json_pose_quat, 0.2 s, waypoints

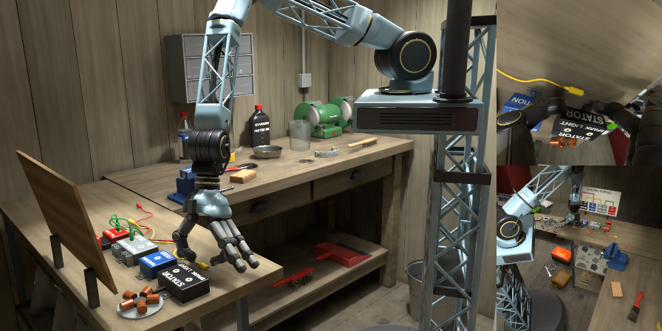R 482 527 25, -1 29 -96, -99 14 5, 43, tips 0 -34 158, 30 122 159, 0 32 160, -30 122 159. Base. Camera 32 1384 510, 34 -91 -25, -94 -34 -4
{"arm": {"position": [0.482, 0.527, 0.025], "rotation": [0.092, -0.645, 0.751, 0.111], "gripper": 0.043, "thumb": [0.000, -0.034, 0.158], "index": [0.030, 0.122, 0.159], "middle": [0.000, 0.032, 0.160], "ring": [-0.030, 0.122, 0.159]}, "base": [0.000, 0.000, 0.000]}

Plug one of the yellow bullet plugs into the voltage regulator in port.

{"arm": {"position": [0.479, 0.530, 0.021], "rotation": [0.091, -0.648, 0.748, 0.111], "index": [0.030, 0.125, 0.156], "middle": [0.000, 0.033, 0.160], "ring": [-0.030, 0.126, 0.155]}}
